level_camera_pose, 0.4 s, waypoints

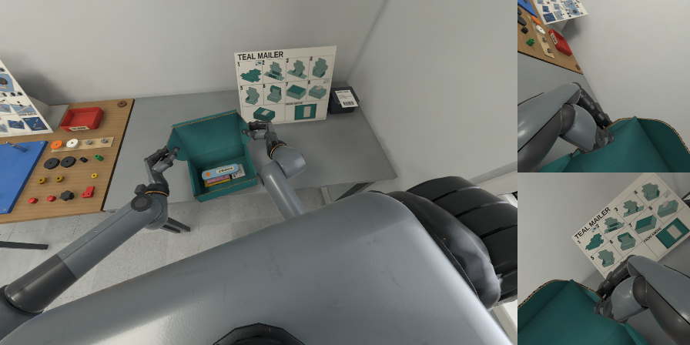R -40 476 414, -88 30 38, 43 13 89, 4, tips 17 36 124, 24 57 126, 6 55 126, -13 50 121. L -292 481 334, 51 -2 86, 85 -13 -51, 2, tips 17 -33 124, 24 -51 125, 6 -51 124, -13 -50 121. Base. Head -20 63. Camera 1458, 0 89 45, 100 0 0
R490619353412530538543513589004t500500500i500500500m500500500r500500500 L427620334551498586585487449002t500500500i500500500m500500500r500500500 B500500500 E500500

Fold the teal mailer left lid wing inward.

R484618348406512531533515593010t500496499i501506498m500506499r499507500 L435620331559490580579486440010t501503499i501490500m500492500r499492500
